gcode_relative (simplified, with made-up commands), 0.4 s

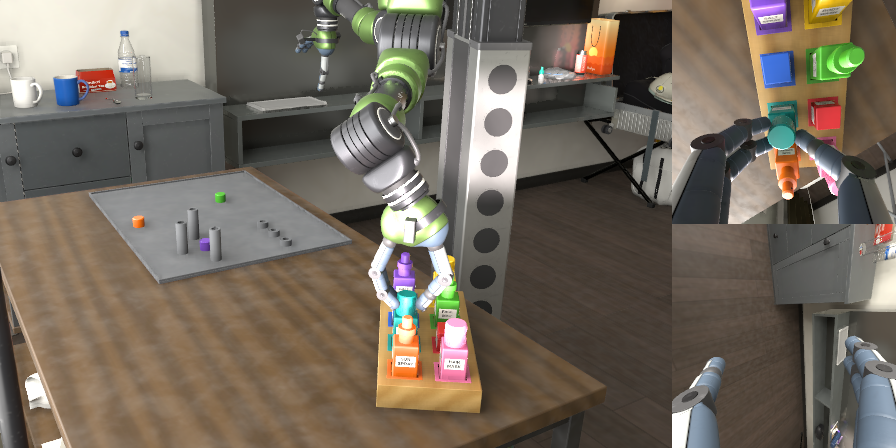R 225 -539 226, 26 -58 -77, 31 -71 63, 126, tips 0 -75 146, 12 74 147, -12 74 147. L 206 726 107, 2 -1 -100, -92 39 -2, 22, tips 0 19 145, 12 -23 146, -12 -17 145. Base. Camera 430 1628 574, -12 -92 -36, -99 12 2

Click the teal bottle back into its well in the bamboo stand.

T2 G91 G1 X1.3 Y-0.6 Z-0.5 A0.2 B0.1 C7.8 S40.3
T2 M100 (thumb) 0.0 8.7 0.0
T2 M100 (index) 0.0 -4.6 0.1
T2 M100 (middle) 0.0 -7.8 0.9
